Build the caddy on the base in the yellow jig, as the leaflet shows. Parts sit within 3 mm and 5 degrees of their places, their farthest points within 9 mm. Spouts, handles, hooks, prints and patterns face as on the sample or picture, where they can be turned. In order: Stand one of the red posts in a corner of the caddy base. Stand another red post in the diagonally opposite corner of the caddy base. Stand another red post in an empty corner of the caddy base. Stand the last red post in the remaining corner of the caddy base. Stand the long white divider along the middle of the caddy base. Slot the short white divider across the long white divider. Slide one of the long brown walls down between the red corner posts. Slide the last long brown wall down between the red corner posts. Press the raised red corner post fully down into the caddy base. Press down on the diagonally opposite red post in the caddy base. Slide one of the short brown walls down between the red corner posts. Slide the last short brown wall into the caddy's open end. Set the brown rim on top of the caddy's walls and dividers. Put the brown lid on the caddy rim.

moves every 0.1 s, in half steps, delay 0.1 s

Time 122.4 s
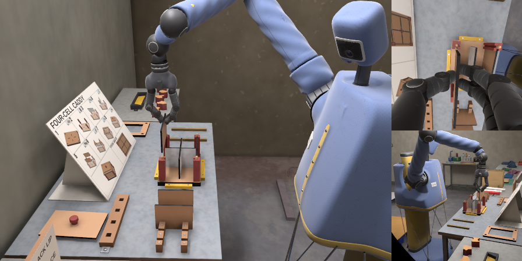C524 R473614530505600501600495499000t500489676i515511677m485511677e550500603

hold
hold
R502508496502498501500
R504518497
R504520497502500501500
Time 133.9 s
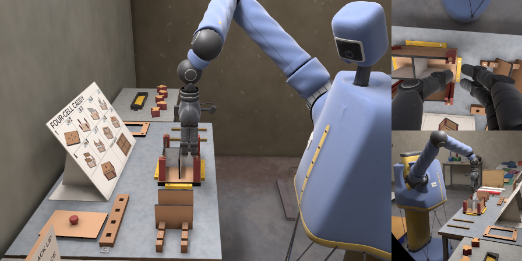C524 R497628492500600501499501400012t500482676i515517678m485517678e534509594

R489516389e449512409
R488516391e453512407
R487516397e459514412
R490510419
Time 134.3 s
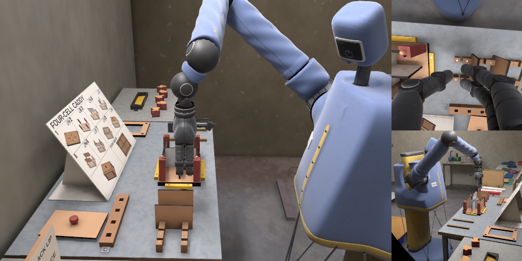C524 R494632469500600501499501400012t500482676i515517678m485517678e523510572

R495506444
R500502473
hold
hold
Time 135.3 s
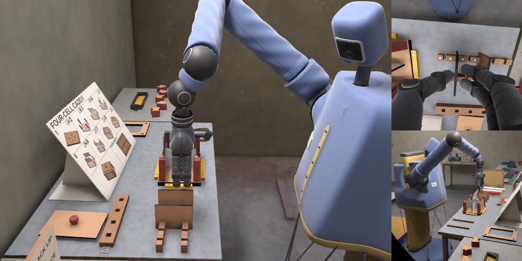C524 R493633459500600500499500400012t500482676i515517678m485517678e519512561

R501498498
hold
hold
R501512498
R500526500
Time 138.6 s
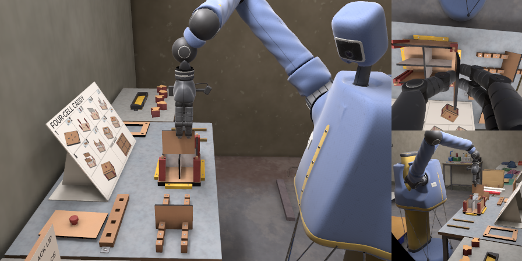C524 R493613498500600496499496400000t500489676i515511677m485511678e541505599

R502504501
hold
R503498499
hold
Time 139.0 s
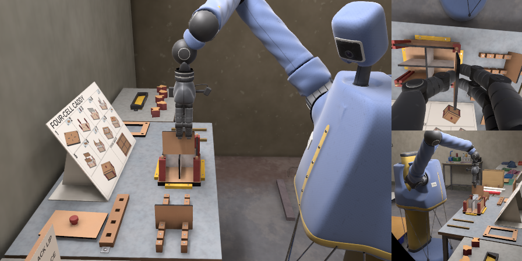C524 R493614499500600496499496400000t500489676i515511677m485511678e541506601

hold
R506502496501500507500
R512506495501500512500
R513510496501500516500
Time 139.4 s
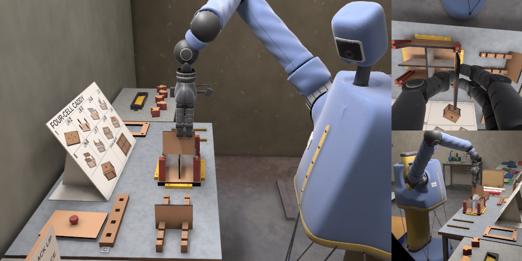C524 R494615499497600496500496400000t500489676i515511677m485511678e542506601

R511514496502500514500
R508516497500500509500
R504516497
R503512499501500498500
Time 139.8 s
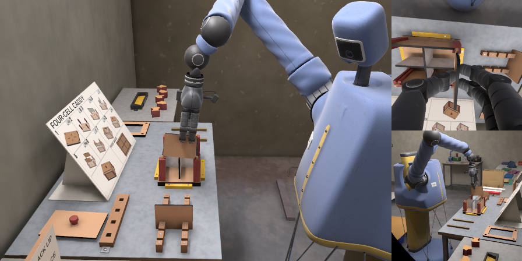C524 R495618499489599497500497400000t500489676i515511677m485511678e542506602

R505506498
R502502496500500496500
R499500497499500493500
R494502499500500491500e492506498
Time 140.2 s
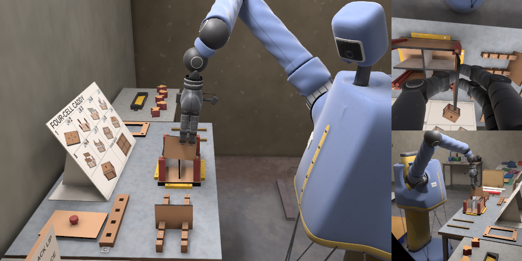C524 R495620499491600497500497400000t500489676i515511677m485511678e541507602

R494502499500500491500
R495502497500500491500
R496502498499500493500
R499500497500500496500
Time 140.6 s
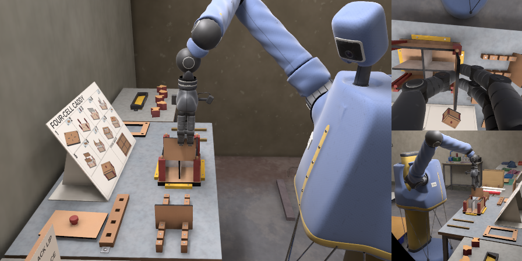C524 R494621499498600496500496400000t500489676i515511677m485511678e539508601

hold
hold
hold
hold
R501512498
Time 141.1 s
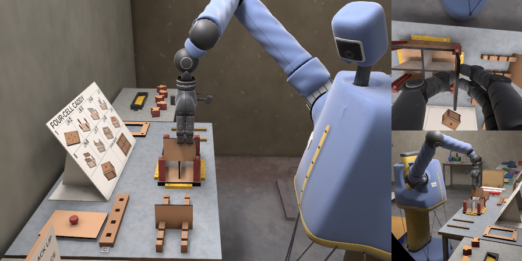C524 R494621499499600496500496400000t500489676i515511677m485511678e539509601

R501528498
R501542498502500501500
R501550498e477522497
R501552498e476524499
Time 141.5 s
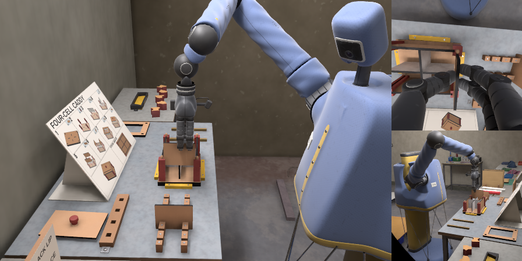C524 R494626499499600497500497400000t500489676i515511677m485511678e536511601

R501548498e477526502
R500538500
R502528501t500518492i500485494m500484493
R501518498t500506497i500495498m500494498
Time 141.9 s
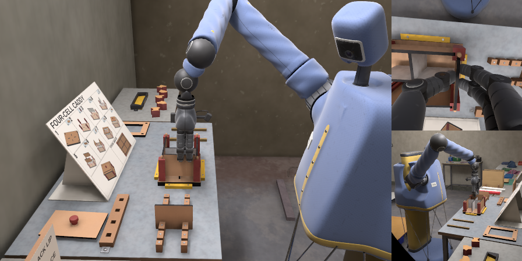C524 R494637499499600497500497400000t500489676i515511677m485511678e531516600

R503514499t500499500i500501500m500501500
Rt500498500i500502500m500502500
R501498498t500497500i500503500m500503500
Rt500496500i500504500m500504500
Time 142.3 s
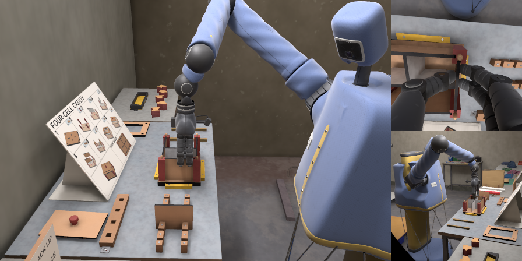C524 R494640499499600497500497400003t500487676i515513678m485513678e529518600

Rt500493500i500507500m500506500
Rt500494500i500505500
Rt500495500
R502494496
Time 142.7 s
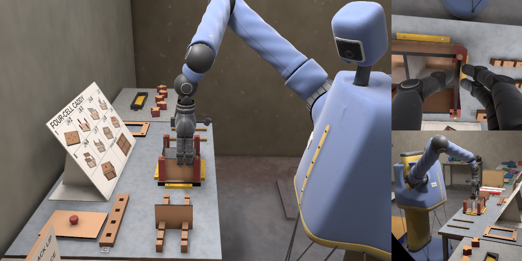C524 R494640499499600497500497400015t500481676i515519678m485518678e529518600

R502482496
R503466495t500502501i500497501m500497500
R502442483t500504499i500497499m500496499e521470490
R501426467t500502500i500498500m500497500e521458472
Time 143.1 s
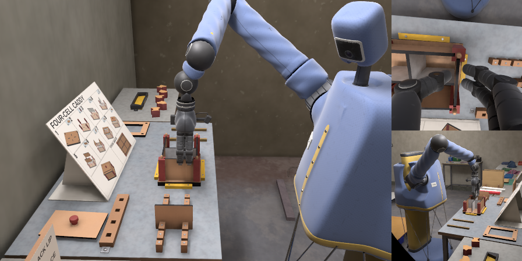C524 R494637499499600497500497400018t500479676i515520678m485520678e531516600

R500438437502500501500t500506498i500495498m500495498e502464447
R499464412503500499500t500511496i500491497m500491497e477480426
R499492401t500501500i500499500m500498500e463494414
R498504398t500496502i500503502m500503502e459500412
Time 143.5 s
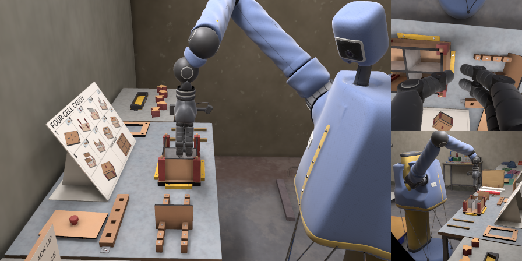C524 R493625487498600498500498400006t500486675i515514676m485514677e531509589

R500510399500500500500e460506410
R500510397i500503501m500504501e463508410
R500512397500500500500e466510407
R500512399500502500500e468512408
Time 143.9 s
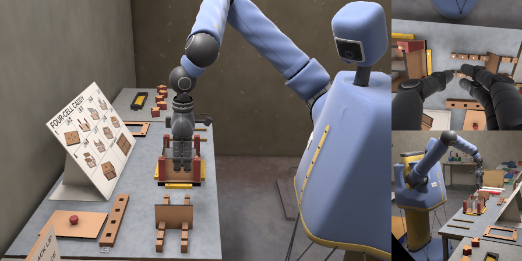C524 R493627466499600499500499400011t500482676i515516678m485516678e523508569

R500514402e472516410
R499518408500500500500e474518415
R499520435
R501520462
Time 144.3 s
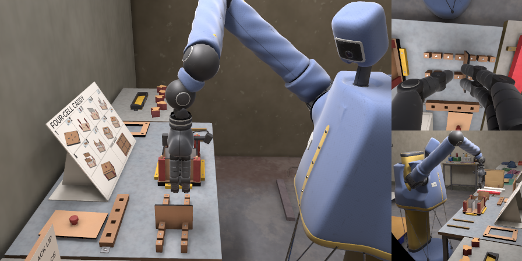C524 R493630445500600500499500400012t500482677i515517678m485517678e518511549

R503514486
hold
hold
hold
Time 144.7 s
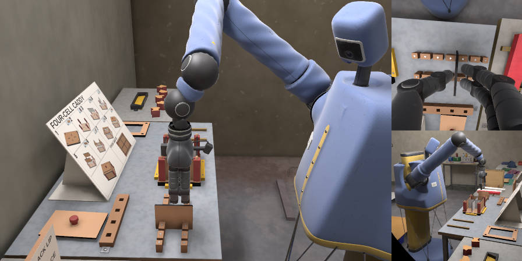C524 R493634440500600500499500400012t500482677i515517678m485517678e516513544

R501510498
R502524501
R502532501
R503532499
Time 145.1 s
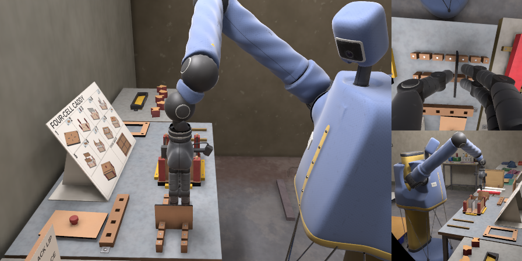C524 R493636440500600500499500400012t500482677i515517678m485517678e514514544

R501530498
R501524498t500504500i500496500m500496500e490512493
R501516498t500505500i500495500m500495500
R503510499t500505500m500495500
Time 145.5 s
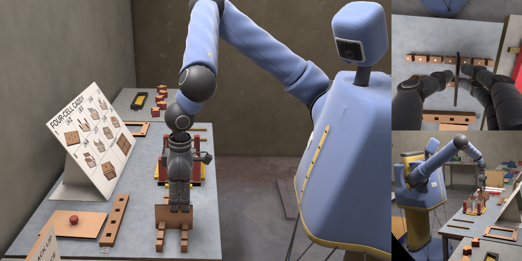C524 R493643441500600500499500400011t500482677i515516678m485516678e512518544

Rt500505500i500495500m500495500
Rt500501500i500495500m500495500
Rt500505498i500497499m500496499
Rt500515493i500490495m500489495
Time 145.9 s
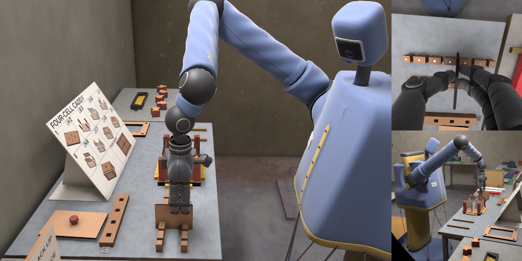C524 R493644441500600500499500400003t500486677i515512679m485512679e511518543

Rt500524487i500483491m500483491
Rt500526486i500481491m500481490
R503496499t500526486i500481491m500480490
R503480499
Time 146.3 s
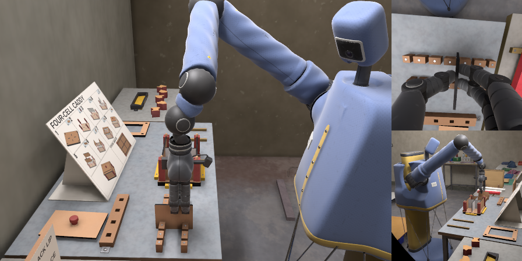C524 R493644441500600500499500400000t500488676i515511677m485510678e511518543

R501458498
R500426500
R502404505502494501500e543448513
R500400522502478501500e553440524
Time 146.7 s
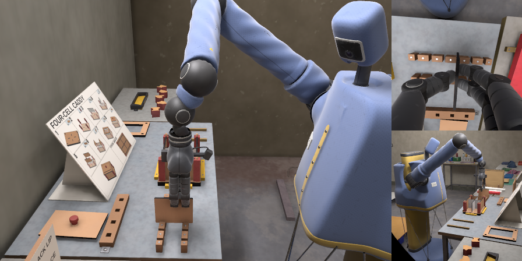C524 R493636441500600500499500400000t500489676i515511677m485510678e514514545

R499412542500462500500e554444540
R495438558500450500500
R496464565500442500500
R495480567500440500500
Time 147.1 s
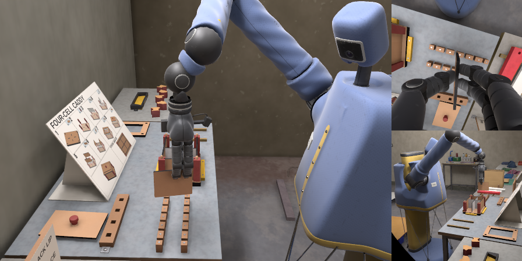C524 R492618449499600499524499403000t500489676i515511677m485510678e526502553

R495486567500440500500e532480552
R496490565502440501500e535478547
R497490563502440501500e534482544
R496492565501440498500e531484545
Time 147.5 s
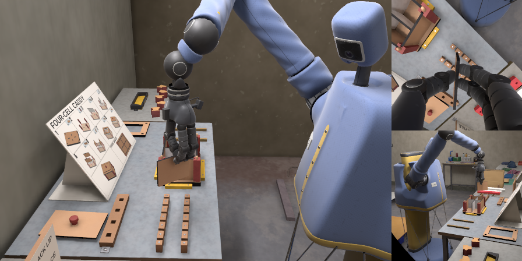C524 R491615464500600499564499423000t500489676i515511677m485510678e533498565

R495490567501440498500e533484546
R495490567500440500500e535484542
R498490566500440500500
R496490565502438501500
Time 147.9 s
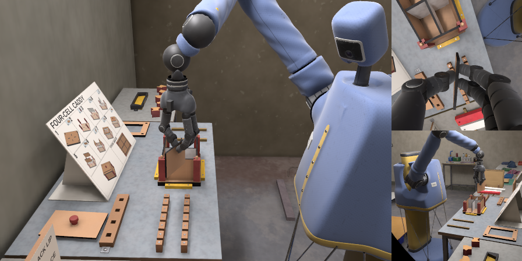C524 R489614479501600499591498458000t500489676i515511677m485510678e541494575

R496490565502440501500
R497492563503440499500e537486530
R496490565502440501500e538484526
R496490565500440500500e539484524
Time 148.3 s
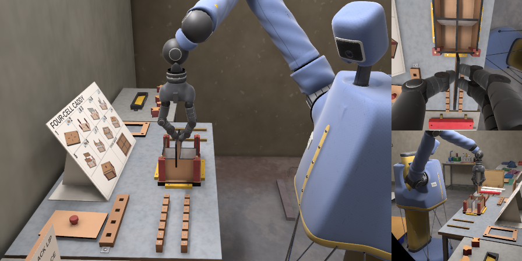C524 R488612493502600499600498502000t500489676i515511677m485510678e549491583

R496488565501440498500
R496490565503440499500e521500533
R494490564502440501500e510516547
R495492567502440501500e502528559
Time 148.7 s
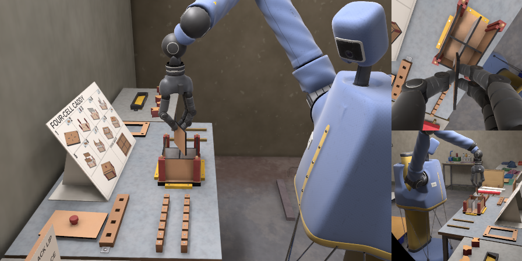C524 R487610508503600501589497545000t500489676i515511677m485510678e556488590

R495492567502440501500e510520547
R496490565503440499500e511516544
R499488564504438500500e512518542
R497490563504438500500e516514539
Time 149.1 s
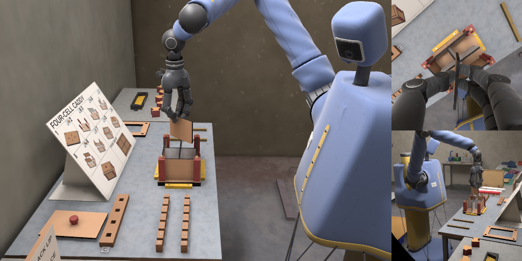C524 R486609523503600502561497579000t500489676i515511677m485510678e559493601

R496494565503440499500e511522546
R496502565502442501500e511522546
R496512561502444501500
R499520542502460501500
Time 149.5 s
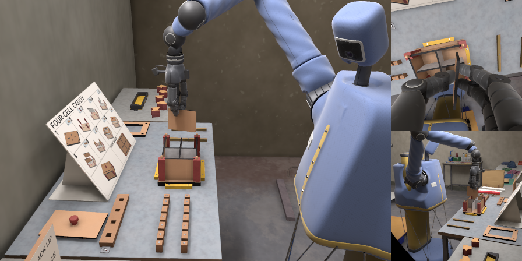C524 R484608537501600503521497598000t500489676i515511677m485510678e562497611

R501524521503478499500
R501518507503490499500
R500506500502496501500
hold
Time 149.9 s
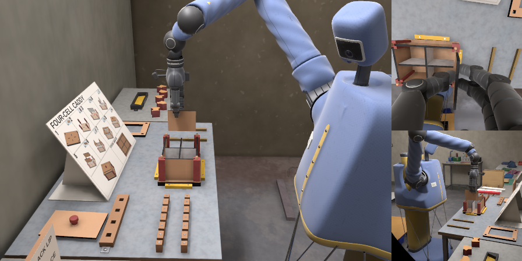C524 R484613544501600504500496600000t500489676i515511677m485510678e563499614

hold
R502498496
hold
hold
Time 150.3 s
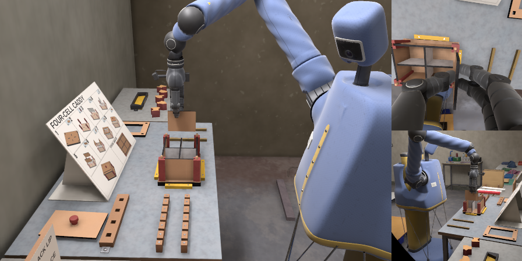C524 R484613544500600505500495600000t500489676i515511677m485510678e563499614

hold
hold
R502496496
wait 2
R503496499
hold
R502502496
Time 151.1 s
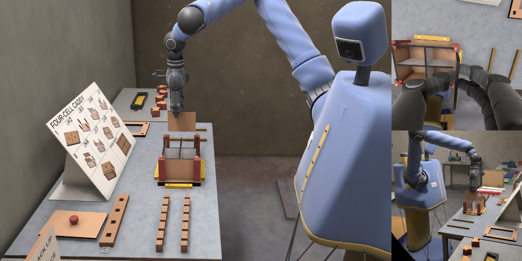C524 R484613544500600505500495600000t500489676i515511677m485510678e563499614

R502510496498498499500
R502516496
R501516498497498501500
R501516498
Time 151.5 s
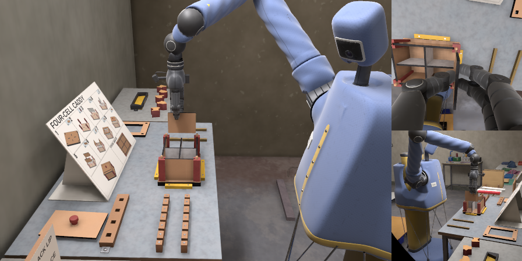C524 R484616544501600504499496600000t500489676i515511677m485510678e562500615

R501514498
R502512496
R502510496
R504508497
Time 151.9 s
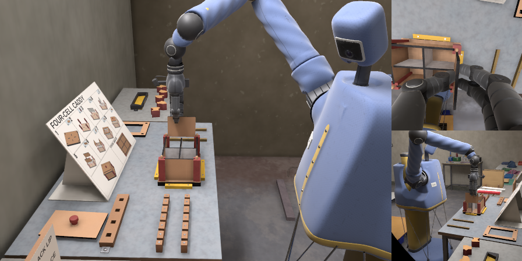C524 R484619544500600503499497600000t500489676i515511677m485510678e560502617

hold
hold
hold
R501512498
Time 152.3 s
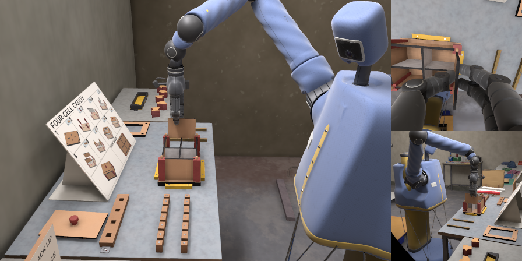C524 R484621544500600503499497600000t500489676i515511677m485510678e560503617

R501526498t500524487i500480491
R499542497e472534515
R499548497501502498500e462550526
R501552498
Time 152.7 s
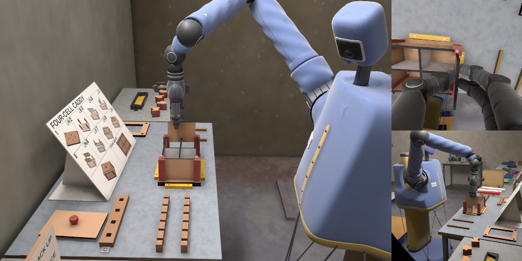C524 R484626544500600503499497600000t500489676i515511677m485510678e557506618

R501550498
R502538496
R502526496t500519491i500485493m500484493
R502518496t500506497i500495498m500495498
